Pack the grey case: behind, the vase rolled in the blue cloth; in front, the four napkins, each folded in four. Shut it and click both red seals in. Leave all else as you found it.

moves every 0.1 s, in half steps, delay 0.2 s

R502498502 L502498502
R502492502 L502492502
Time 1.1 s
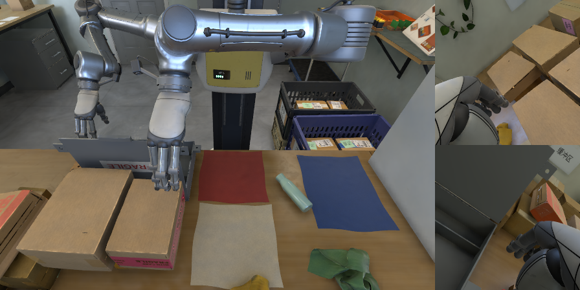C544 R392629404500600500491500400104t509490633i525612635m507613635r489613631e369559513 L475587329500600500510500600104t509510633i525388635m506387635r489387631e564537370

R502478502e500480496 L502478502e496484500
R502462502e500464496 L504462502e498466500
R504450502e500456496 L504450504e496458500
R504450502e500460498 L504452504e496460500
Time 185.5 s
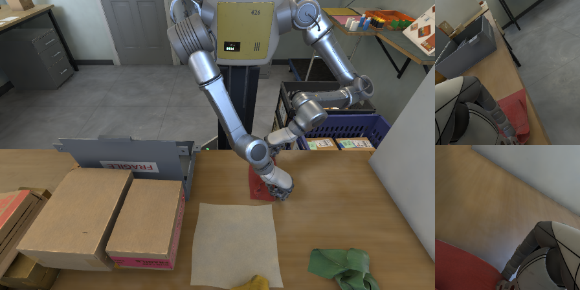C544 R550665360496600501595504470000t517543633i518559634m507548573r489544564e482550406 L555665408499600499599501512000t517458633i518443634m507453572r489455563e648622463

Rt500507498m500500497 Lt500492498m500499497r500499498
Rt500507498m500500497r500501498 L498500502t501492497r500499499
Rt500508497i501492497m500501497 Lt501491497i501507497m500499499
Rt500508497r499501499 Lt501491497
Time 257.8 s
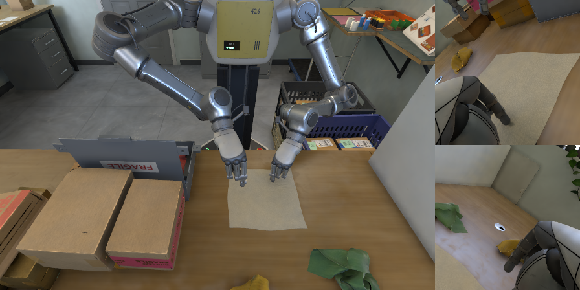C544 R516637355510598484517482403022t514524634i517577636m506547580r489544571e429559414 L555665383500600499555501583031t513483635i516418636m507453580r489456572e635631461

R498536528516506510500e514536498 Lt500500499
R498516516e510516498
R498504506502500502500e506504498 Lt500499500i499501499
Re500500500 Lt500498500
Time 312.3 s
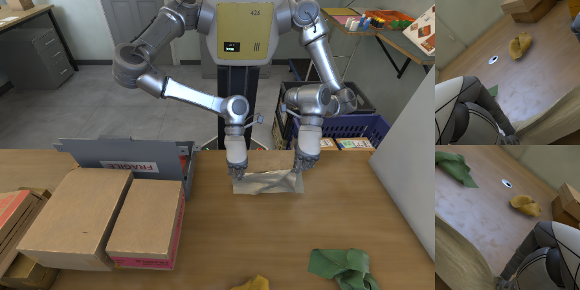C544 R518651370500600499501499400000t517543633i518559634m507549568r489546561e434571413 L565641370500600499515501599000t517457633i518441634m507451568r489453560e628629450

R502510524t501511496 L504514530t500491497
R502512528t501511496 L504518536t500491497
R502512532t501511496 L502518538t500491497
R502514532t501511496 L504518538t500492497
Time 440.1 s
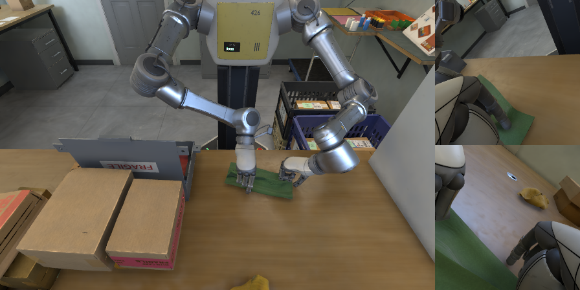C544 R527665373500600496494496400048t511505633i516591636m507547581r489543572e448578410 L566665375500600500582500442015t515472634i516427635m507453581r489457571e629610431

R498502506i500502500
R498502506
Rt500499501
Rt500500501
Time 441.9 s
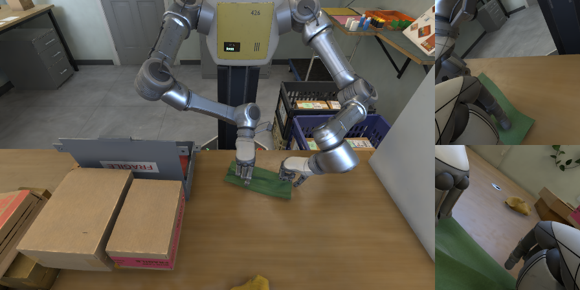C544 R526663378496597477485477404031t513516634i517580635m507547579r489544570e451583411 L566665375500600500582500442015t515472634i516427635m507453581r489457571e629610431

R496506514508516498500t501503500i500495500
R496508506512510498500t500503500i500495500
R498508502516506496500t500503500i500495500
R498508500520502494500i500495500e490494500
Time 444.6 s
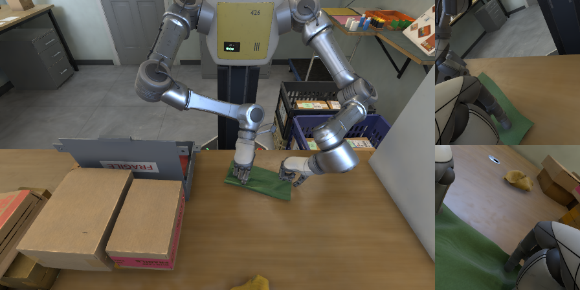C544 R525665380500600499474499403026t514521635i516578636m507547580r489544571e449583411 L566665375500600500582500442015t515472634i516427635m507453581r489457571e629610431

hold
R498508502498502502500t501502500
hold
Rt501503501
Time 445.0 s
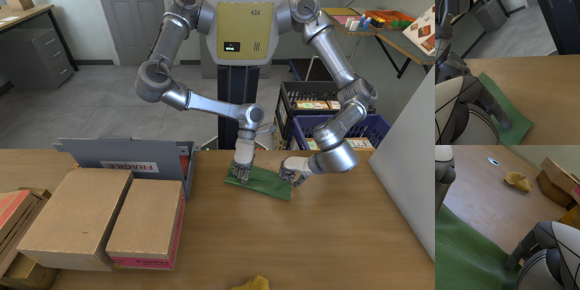C544 R525665380500600497474497404027t514520633i516579636m507547580r489544571e449584411 L566665375500600500582500442015t515472634i516427635m507453581r489457571e629610431

Rt500501501i500502500
hold
R498508500t500498500i500503500
Ri500503500
R498508500t500498500i500502500
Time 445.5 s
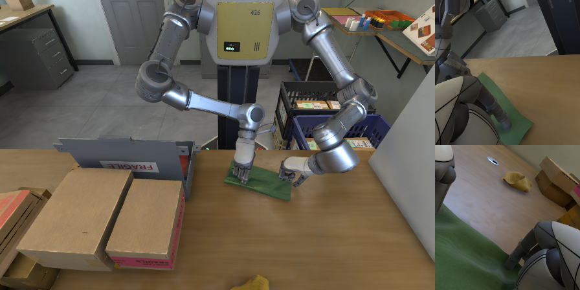C544 R525665380499600497473497404028t514521634i516581636m507547580r489544571e449584411 L566665375500600500582500442015t515472634i516427635m507453581r489457571e629610431

hold
Rt500496501i500502500
R498508502
Rt499495501
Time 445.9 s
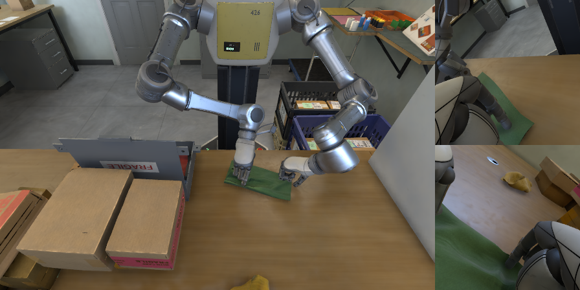C544 R525665380499600497473497404031t513519634i516584636m507547580r489544571e449584411 L566665375500600500582500442015t515472634i516427635m507453581r489457571e629610431

Rt499495500
Rt499493500i500502500
R498508502t499493500
Rt499492500i500502500
hold
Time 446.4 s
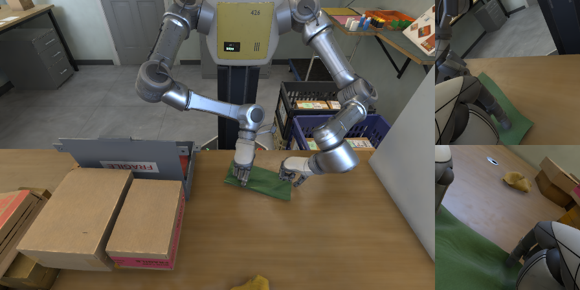C544 R525665379499600497473497404034t513517634i516587636m507547580r489544571e449584411 L566665375500600500582500442015t515472634i516427635m507453581r489457571e629610431

Rt499491500i500502500
R498508504t499491500i500502500
Rt499491500i500502500
Rt499492500
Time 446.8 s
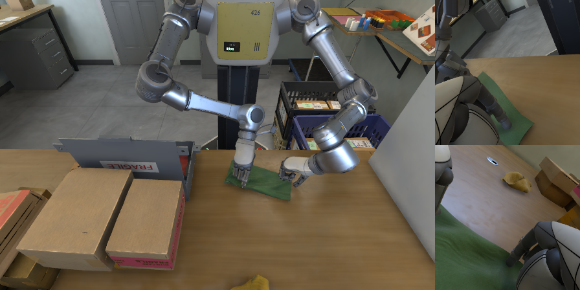C544 R525665379499600497473497404039t512513634i516588636m507547580r489544571e449584411 L566665375500600500582500442016t515472634i516427635m507453581r489457571e629610431

hold
hold
Rt499496500i500499500
Rt500507500i500492499m500500499r500500499
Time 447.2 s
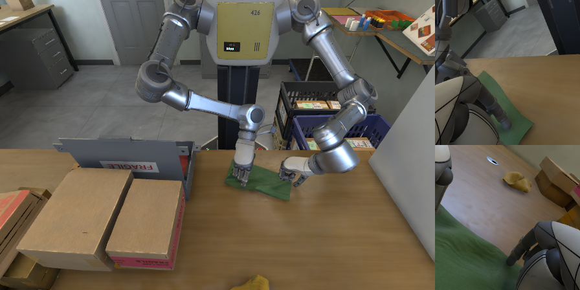C544 R525665379499600497473497404042t512510634i516589636m507547580r489544571e449584411 L566665375500600500582500442016t515472634i516427635m507453581r489457571e629610431

Rt501516499i501484498m500500496r500500497
Rt501522498i501481497
Rt501516499i501490499m500500497r500500497
Rt498491501i499516502m500500502r500500503
Rt497483501m500499504
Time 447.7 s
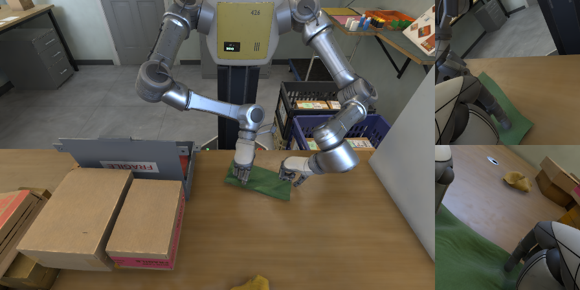C544 R525665380499600497473497404019t514524633i517571633m507547576r489544568e449584411 L566665375500600500582500442016t515472634i516427635m507453581r489457571e629610431

Rt497480501m500500504r500500503
Rt497483501
Rt498486500
Rt498489500
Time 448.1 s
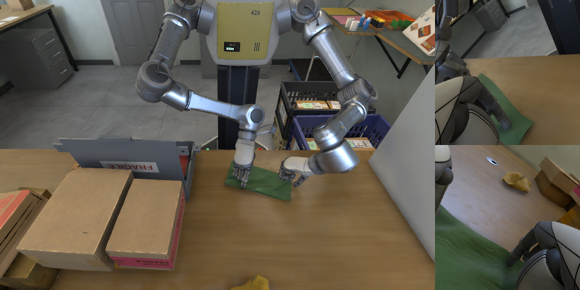C544 R525665379499600497473497404037t513515634i516589636m507547580r489544571e449584411 L566665375500600500582500442016t515472634i516427635m507453581r489457571e629610431

hold
Rt499495500
Rt500498500
Rt500501500
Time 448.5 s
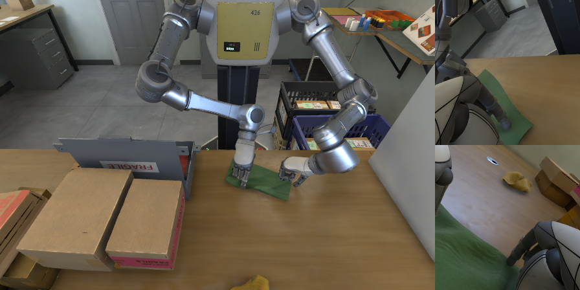C544 R525665379499600497473497404047t511505634i516589636m507547580r489544571e449584411 L566665375500600500582500442016t515472634i516427635m507453581r489457571e629610431

Rt500502500
R498500504t500503500
R498484504t501504500
R498468502t501504500
R496456502t501504500e494474494
R494456504500500500500t500501500i500498500e490470494 Li500501500
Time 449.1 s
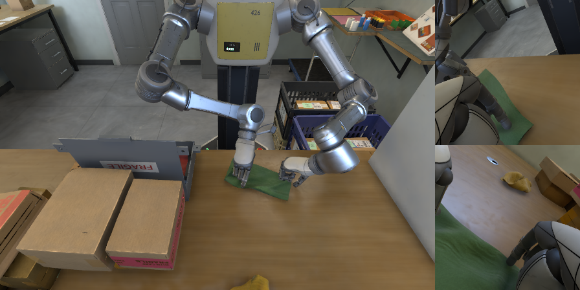C544 R525663379499600497473497404044t512509634i516589636m507547580r489544571e448582411 L566665375500600500582500442016t515472634i516426635m507453581r489457571e629610431

R490458504502500498500t500503500i500496500e484470496
R482460506504500498500t500503500i500495500
R478460508504500500500i500496500
R478466508504500500500t500503500
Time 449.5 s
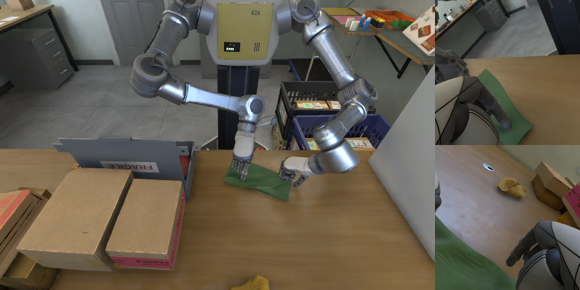C544 R523654380500600498473498404039t512512634i516587636m507547580r489544571e445576410 L566665375500600500582500442015t515472634i516427635m507453581r489457571e629610431

R488482506t500503500
hold
Rt500503500
Rt500503500i501495499r500500499
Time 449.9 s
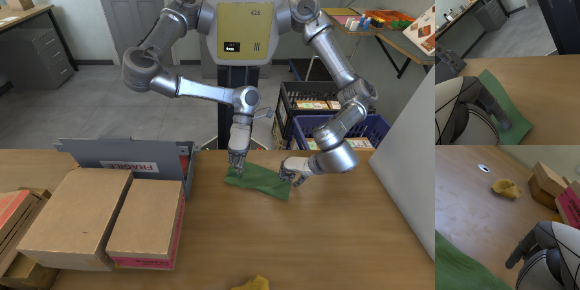C544 R520649381500600500473500404034t513515634i516584636m507547580r489544571e441573411 L566665375500600500582500442015t515472634i516427635m507453581r489457571e629610431

Rt500499500i500500499r500499500
R498498502t500499500i500501500r500499500
Rt500501500r500500501
Rr500501500 L498498502498500498500
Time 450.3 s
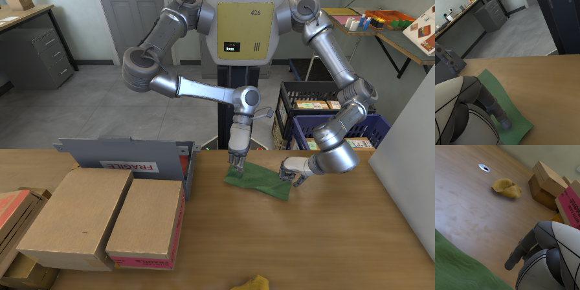C544 R520649381500600500473500404032t513517634i517582635m507547580r489543571e441573411 L566665375500600500582500442015t515472634i516427635m507453581r489457571e629610431

Rt500501500 L498500502
hold
L500500502498500498500i500499500
L500502502
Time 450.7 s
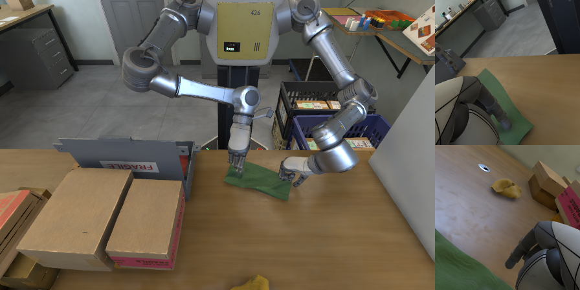C544 R520649381500600500473500404031t513518634i516583635m507547580r489544571e441573411 L566665375501600499582499442015t515472634i517427635m507453581r489457571e629610431

Li499499500
L498502502500500498500
hold
hold
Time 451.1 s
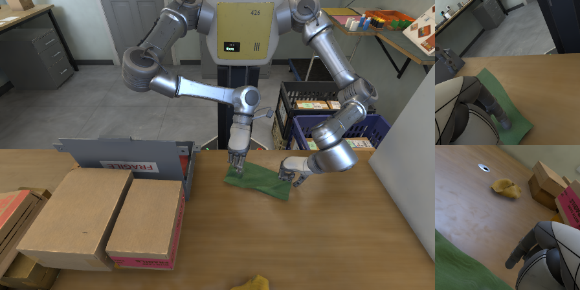C544 R520649381500600500473500404031t513518634i516583635m507547580r489544571e441573411 L566665375502600499582498442015t515472634i516427635m507453581r489457571e629609431

L504502500
L508502498500498500500
L514502498500496500500
L518502496500494498500
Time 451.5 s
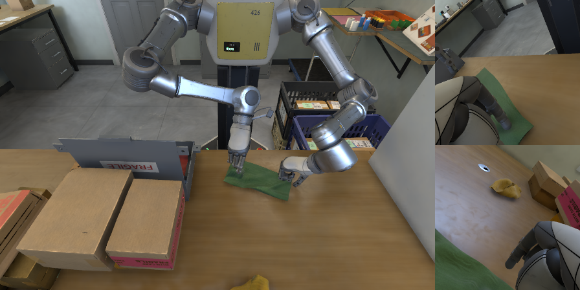C544 R520649381500600500473500404031t513518634i516583635m507547580r489544571e441573411 L566665375502600499582498442016t515472634i516426635m507453581r489457571e629609431

L522502494498494498500
L524502494498494500500i501502500
L526502494500494500500
L528502492500492498500
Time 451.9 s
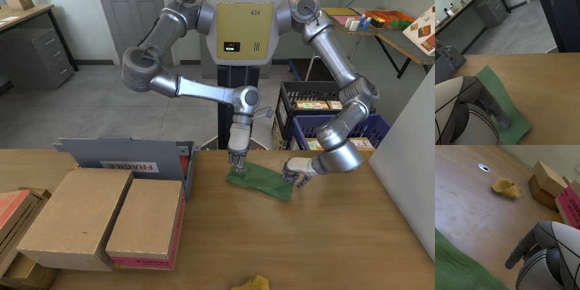C544 R520649381500600500473500404031t513518634i516583635m507547580r489544571e441573411 L570665373502600499584497445016t515472634i516425635m507453581r489457571e632609432

L526502492500492498500
L526502492498494498500i500502500
L526502492498494498500
L526502492500494500500
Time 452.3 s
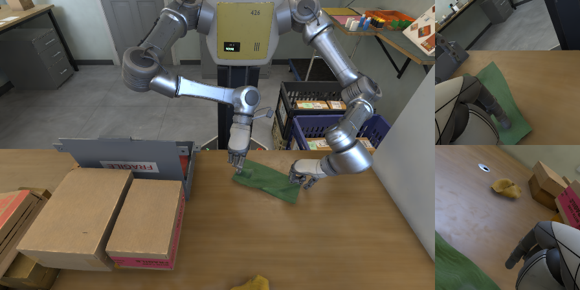C544 R520649381500600500473500404031t513518634i516583635m507547580r489544571e441573411 L576665372502600499587498450016t515472634i516426635m507453581r489457571e634608433

L526502494500494500500i500503500
L526502494500492498500
L524502494
L520502494498496498500
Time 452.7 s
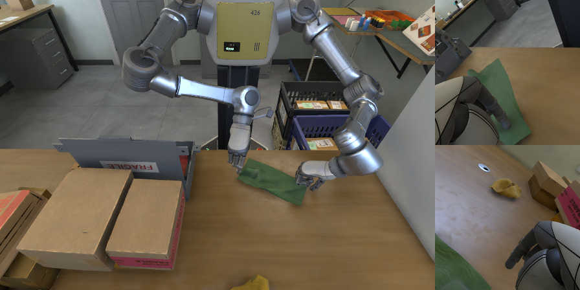C544 R520649381500600500473500404031t513518634i516583635m507547580r489544571e441573411 L581665370502600499589498454015t515472634i516427636m507453580r489457571e636607434

L514502496498496498500
L512502498500496498500
Li500501500
hold
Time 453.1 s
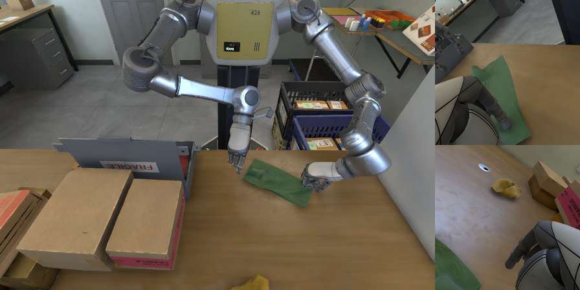C544 R520649381500600500473500404031t513518634i516583635m507547580r489544571e441573411 L585665368502600499590497457015t515472634i516427636m507453580r489457571e637607435

hold
R500498508498502496500t500502500i500498500
R502498514496504492500t500508499i500492499m500500498r500500499
R504502522494508488500t500502500i500499500m499500500r500499500
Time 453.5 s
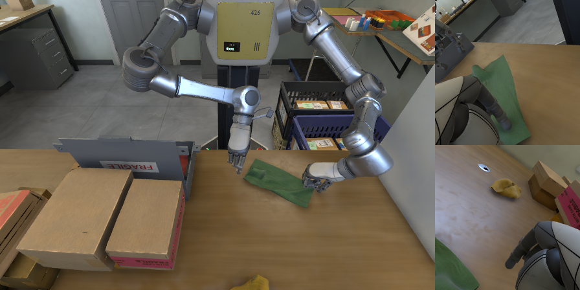C544 R520649381500600500473500404031t513518634i516583635m507547580r489544571e441574411 L585665368502600499590498457015t515472634i516427636m507453580r489457571e637607435

R506504530492512484500t500507499i500493499m500500499r500500499 Li500501500
R508506532492514480500t500499501i500501501m500500501r500500501e492532510
R510508534490516478500t500503500i500496500r500501500e492536512
R510512532490518478500t501514497i502486497m500500498r500500498
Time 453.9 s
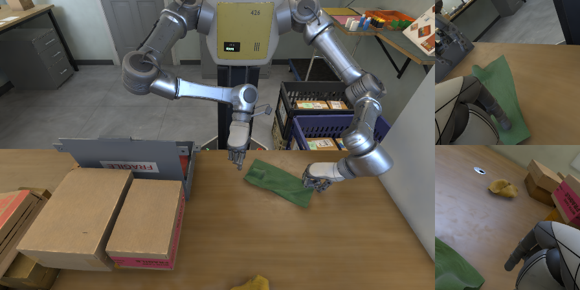C544 R522649386510599494466498406022t514524633i516577635m507547579r489544571e439579413 L585665368502600499590498457015t515472634i516427636m507453580r489457571e637607435

R510514530490518476500t500502500i500498500m500500501r500499500 Li501500499
R508518524490516476500t500501500i500499500m500500501r500499501
R508518520490516476500t500506499i500494499m500500499r500500499
R510520516488516478500t500500501i499500501m499500500r500500501
